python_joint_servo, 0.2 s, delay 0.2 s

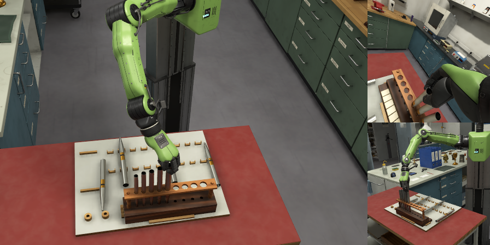R joints -51 120 76 19 120, 531 -513 1160, -1 6 -100, 100 5 0, 12, tips 15 35 124, 24 63 126, 6 61 125, -10 38 62. Torso joints 902. Base. Camera 1192 -1070 2167, -54 49 -68, 63 77 6
arm.servo_j([-0.883, 2.100, 1.334, 0.331, 2.097])
arm.gripper.move(0.012)
arm.move_thumb(0.015, 0.035, 0.124)
arm.move_index(0.024, 0.063, 0.126)
arm.move_middle(0.006, 0.061, 0.125)
arm.move_ring(-0.010, 0.038, 0.062)
torso.move(0.902)
base.move(0.000, 0.000, 0.000)

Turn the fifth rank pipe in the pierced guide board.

arm.servo_j([-0.882, 2.099, 1.336, 0.329, 2.097])
arm.gripper.move(0.010)
